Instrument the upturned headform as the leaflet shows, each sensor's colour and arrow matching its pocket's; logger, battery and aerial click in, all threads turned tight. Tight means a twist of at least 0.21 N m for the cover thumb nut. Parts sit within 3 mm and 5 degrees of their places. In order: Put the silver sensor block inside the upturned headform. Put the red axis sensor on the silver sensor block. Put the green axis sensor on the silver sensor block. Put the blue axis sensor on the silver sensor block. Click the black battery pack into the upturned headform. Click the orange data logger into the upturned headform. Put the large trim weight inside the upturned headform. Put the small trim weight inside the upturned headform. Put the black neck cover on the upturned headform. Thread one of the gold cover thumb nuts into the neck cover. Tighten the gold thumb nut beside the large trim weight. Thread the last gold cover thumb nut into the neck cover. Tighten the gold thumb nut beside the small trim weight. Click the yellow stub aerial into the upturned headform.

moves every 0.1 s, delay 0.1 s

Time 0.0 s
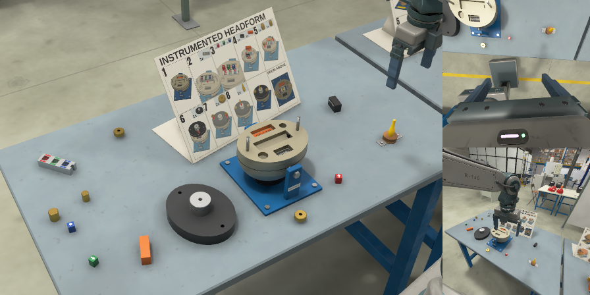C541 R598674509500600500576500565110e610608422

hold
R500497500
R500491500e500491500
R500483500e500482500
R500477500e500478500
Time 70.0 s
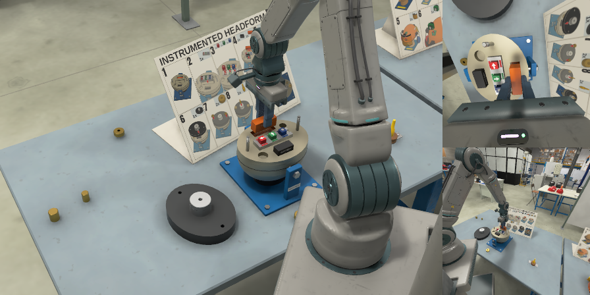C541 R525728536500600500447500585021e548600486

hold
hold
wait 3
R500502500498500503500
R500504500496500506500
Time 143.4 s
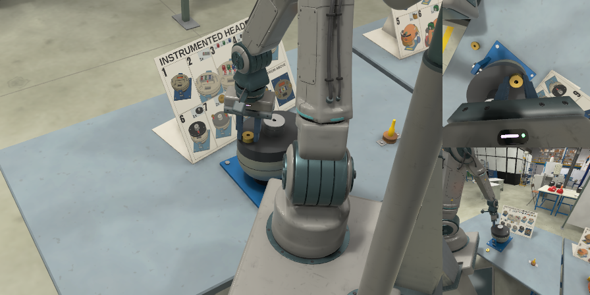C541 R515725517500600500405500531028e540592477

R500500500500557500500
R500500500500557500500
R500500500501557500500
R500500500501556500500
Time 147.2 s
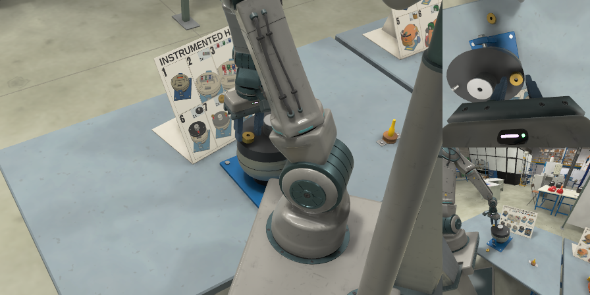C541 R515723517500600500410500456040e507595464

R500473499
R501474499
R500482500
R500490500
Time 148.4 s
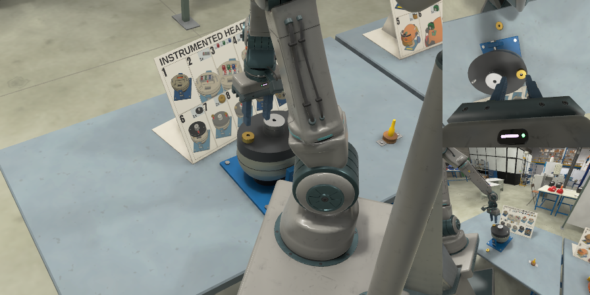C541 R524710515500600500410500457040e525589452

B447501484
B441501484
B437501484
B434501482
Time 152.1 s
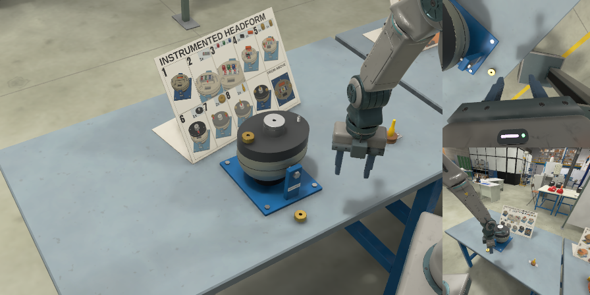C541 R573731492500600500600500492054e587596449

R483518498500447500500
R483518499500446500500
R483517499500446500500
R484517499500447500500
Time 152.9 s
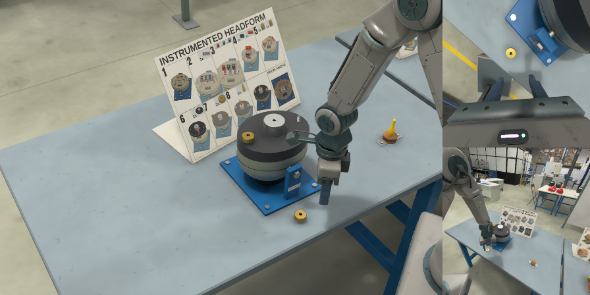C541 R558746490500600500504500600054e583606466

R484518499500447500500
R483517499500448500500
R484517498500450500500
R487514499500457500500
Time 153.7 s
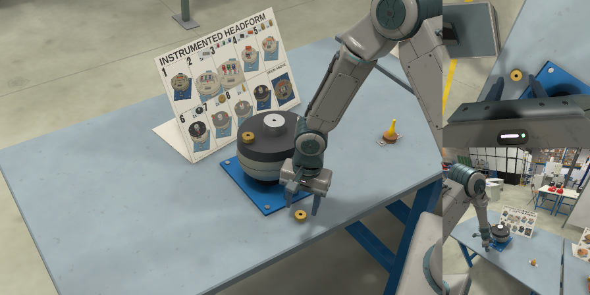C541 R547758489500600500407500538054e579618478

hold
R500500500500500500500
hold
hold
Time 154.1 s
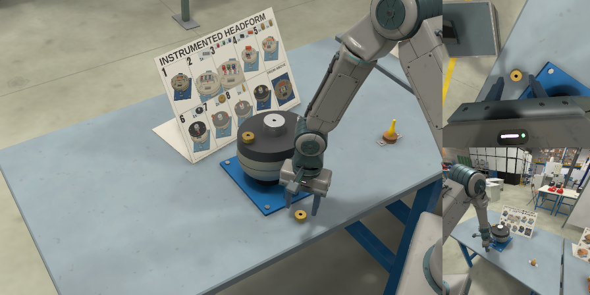C541 R547758489500600500407500537054e579618478

hold
R500504500
R500508499
R499513499
R499515500
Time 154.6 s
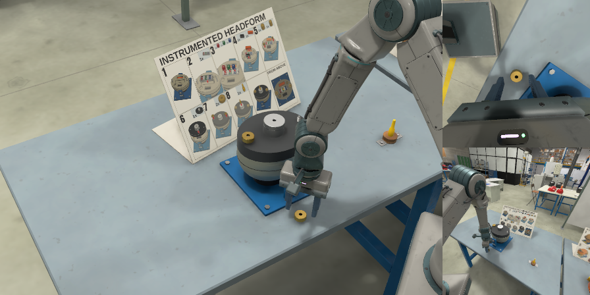C541 R547761489500600500407500537054e576620479

R500513500
R500508500
R500504500
hold
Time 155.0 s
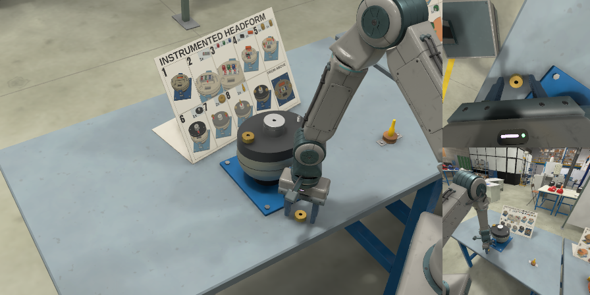C541 R547765489500600500407500537054e574623480

hold
hold
R500499500500500500460
R500500500500500500460
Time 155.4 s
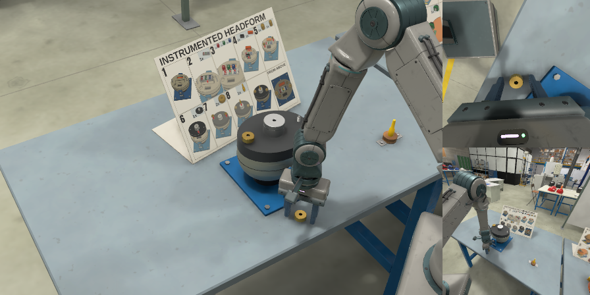C541 R547766489500600500407500537051e573623480

R500500500500500500464
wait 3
R500497500
R500493500
R501484502500499500500
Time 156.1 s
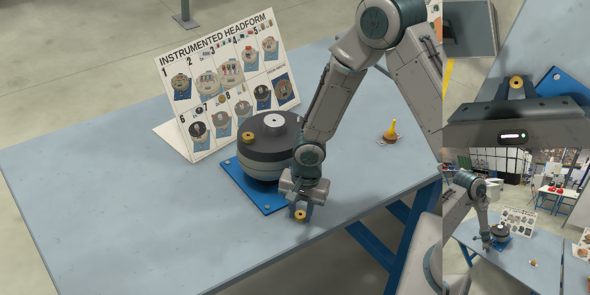C541 R547765489500600500407500537029e574623480

R501475504500497500500
R500463508500494500500
R500455513500492500500
R500449517500490500500
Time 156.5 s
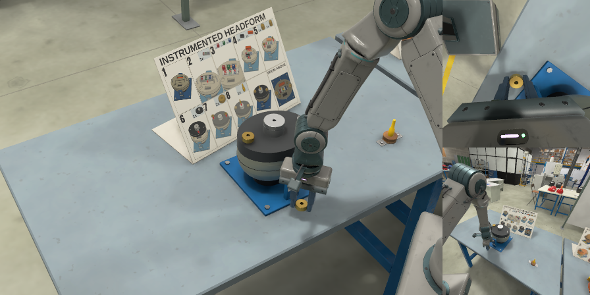C541 R547755491500600500405500533029e582616478

R500447519499488500500
R499447522499485500500
R499451526499482500500
R500459535499476500500
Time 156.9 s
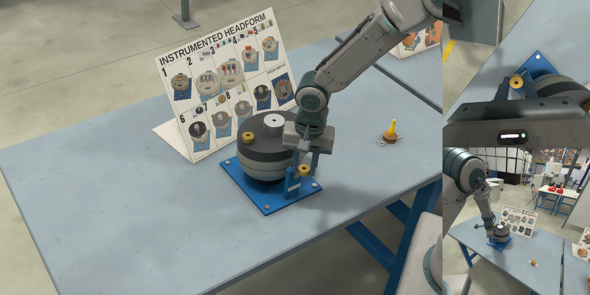C541 R547732499500600500401500515029e599607474

R500467543500471500500
R500475549500468500500
R499480551500466500500
R499484547500469500500
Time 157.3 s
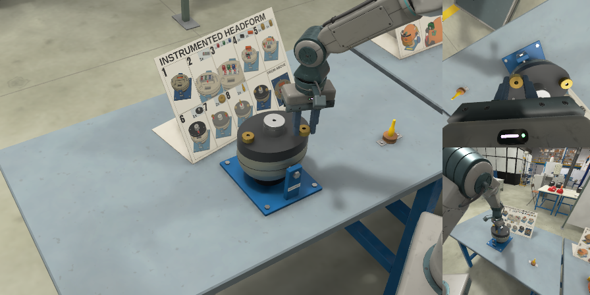C541 R547717517500600500403500474029e609608478

R500487540500474500500
R500491528500481500500
R500495518500487500500
R499497509501493500500
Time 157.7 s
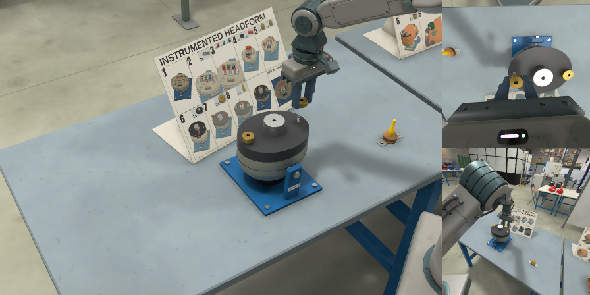C541 R547711534500600499420500439029e612616486

R499499504
R500499501
R500500500500500500500
hold
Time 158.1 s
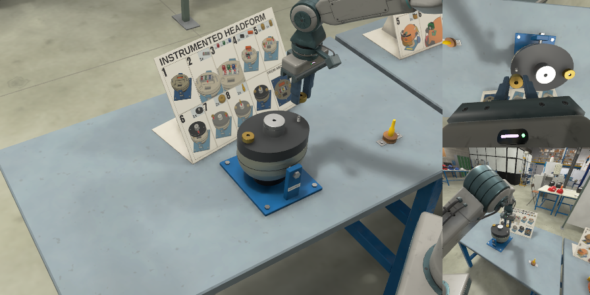C541 R547710536500600500424500434029e612617487

hold
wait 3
R501501499
R501503499
R500510499
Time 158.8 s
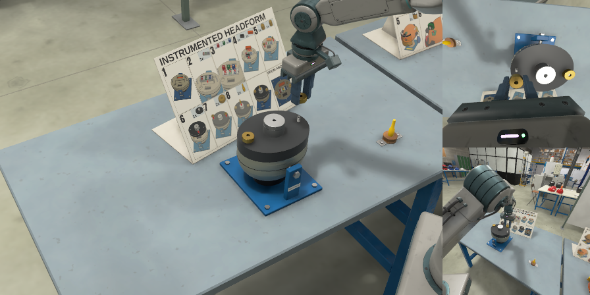C541 R547711536500600500425500434029e612617487

R500517498
R500520499
R500519499
R500516500
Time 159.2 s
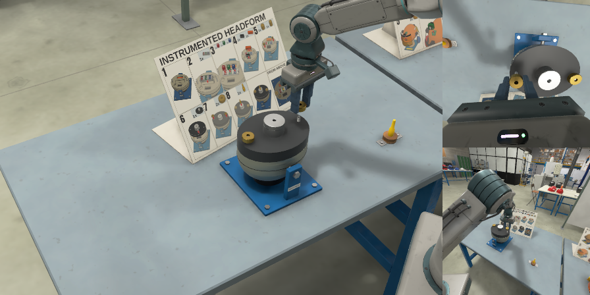C541 R547718536500600500425500434029e611620489

R500512500
R500508500
R500507499
R500505499
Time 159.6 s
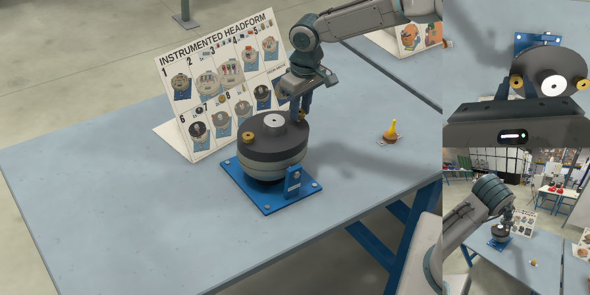C541 R547723536500600500424500434029e611622491

R500504500
hold
hold
R500501500500524500500e496498498
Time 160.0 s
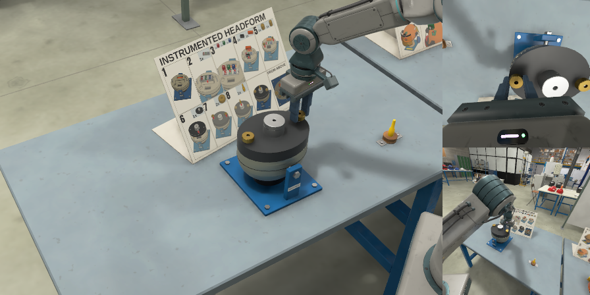C541 R547724536500600500424500434029e610623491

R500501500500548500500
R500501500500558500500
R500501500500558500500
R500500500501558500500
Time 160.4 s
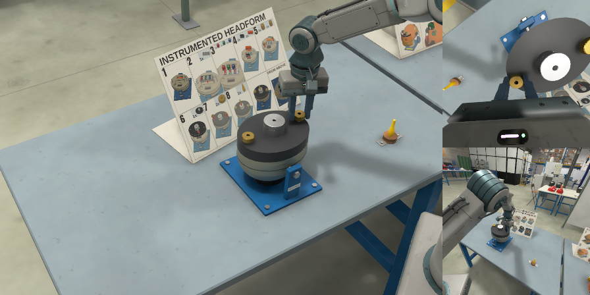C541 R547724536500600500400499495029e607620489

R500500500501558500500
R500500500500558500500
R500500500500558500500
R500500500500558500500
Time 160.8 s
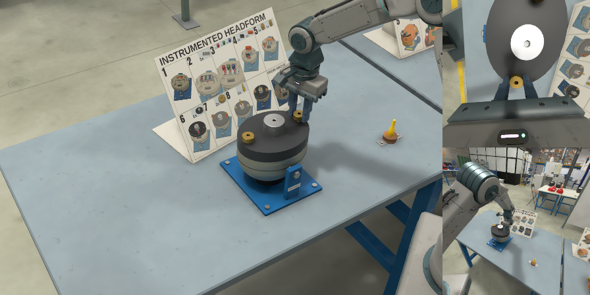C541 R547724536499600500432500573029e599616484

R501500500500558500500
R501500500500558500500
R501500500500559499500
R501499499500558499500
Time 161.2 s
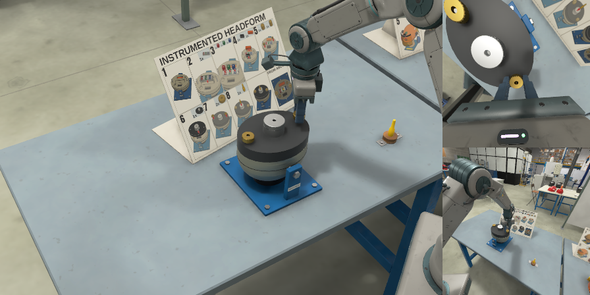C541 R547724536499600500512500599028e592614480

R501499499500558500500e486498492
R501499499500558500500
R501499499500558500500
R500499499500558500500
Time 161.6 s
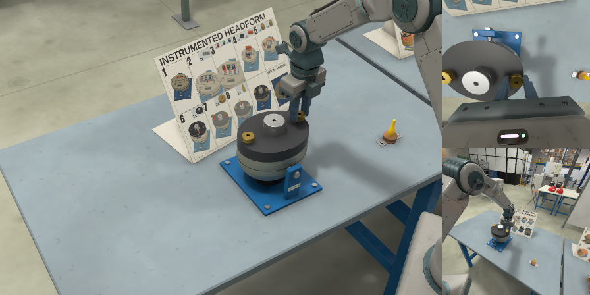C541 R547725536500600500583501555028e585613476

R500499499500558500500
R500499499500558500500
R500499499500558500500
R500499499500558500500
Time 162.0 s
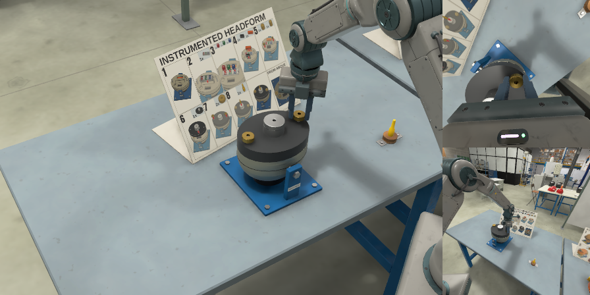C541 R547725536500600500596500472028e578613472

R500499499500558500500
R500499499500558500500
R500498499500558500500
R500498499500558500500e485504492
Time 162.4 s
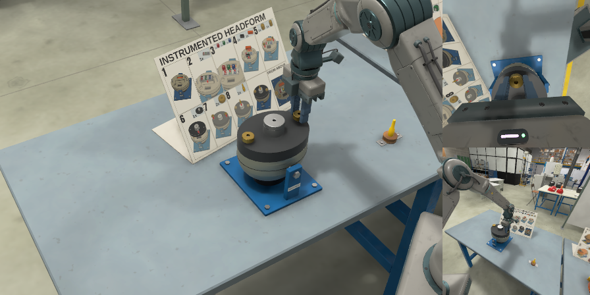C541 R547725536500600500541500409028e571614468

R500498499500558500500
R499498499500558500500
R499498499500558500500
R499498499500558500500
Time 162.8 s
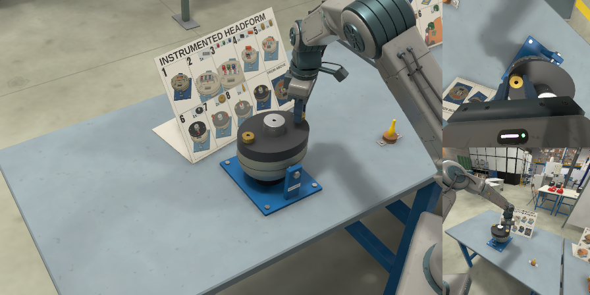C541 R547725536500600500447500415028e562618464

R499498499500556500500
R499498499500547500500
R499498499500535500500
R499498499500519500500
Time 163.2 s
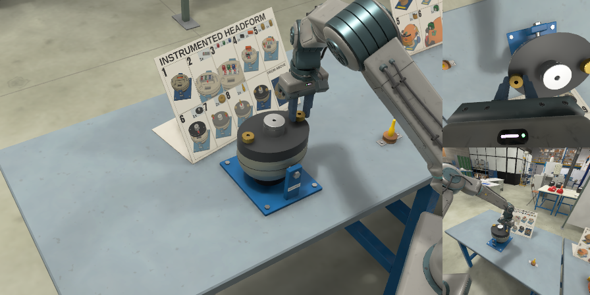C541 R547725536500600500407500464028e556620461

R499498499500507500500
hold
hold
R499498499500499500511
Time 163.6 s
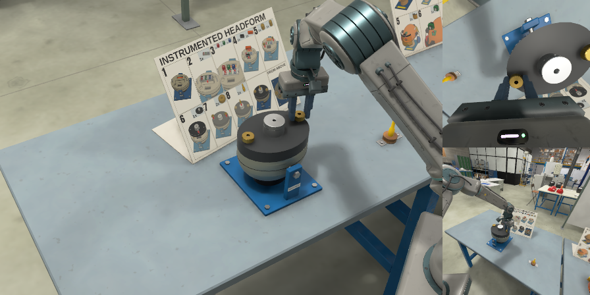C541 R547725536500600500403500476028e555621460

hold
hold
hold
R501501501500496500500
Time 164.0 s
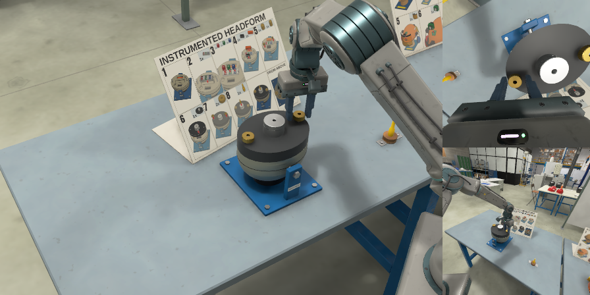C541 R547724535500600500403500475039e555621460

R502501501500476500500
R502501501500455500500
R501500501500446500500
R501500500500444499500
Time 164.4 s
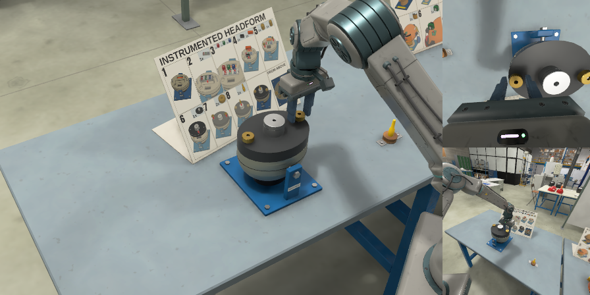C541 R547725536500600500423500436039e558620462

R500500500500444499500
R500500500500444500500
R500499500500444500500e521492511
R499499499499443500500
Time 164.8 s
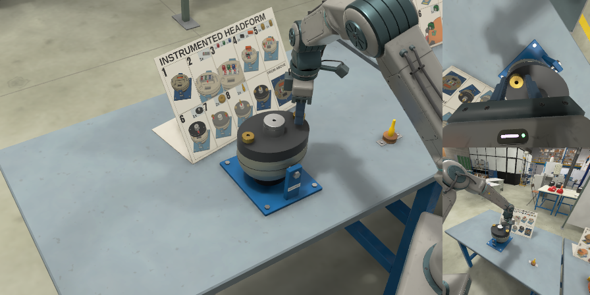C541 R547725536500600500496500400039e564616465

R500500500499444500500
R500500500500444500500
R500500500500444500500
R500500499499444500500
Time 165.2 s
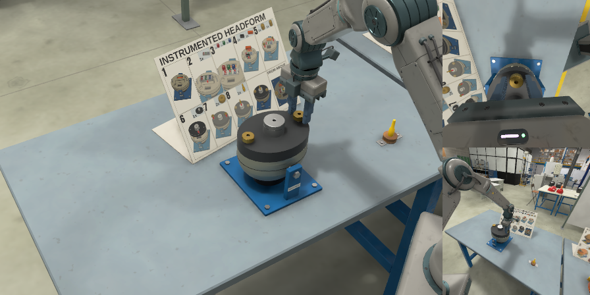C541 R547725536500600500572500431039e573614469

R500500500499444500500
R500500500500444500500
R500499500500444500500
R500500500500444500500
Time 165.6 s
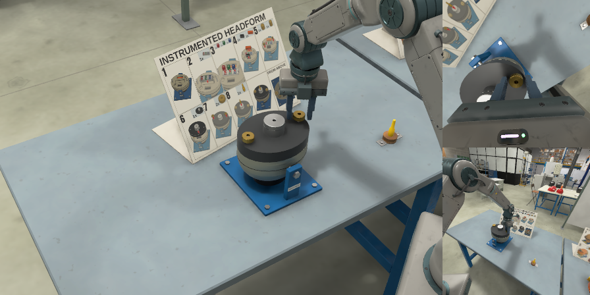C541 R547725536500600500600500508039e579613473

R500500500499444500500
R501500500499444499500
R500500500500444500500
R500500500500444500500
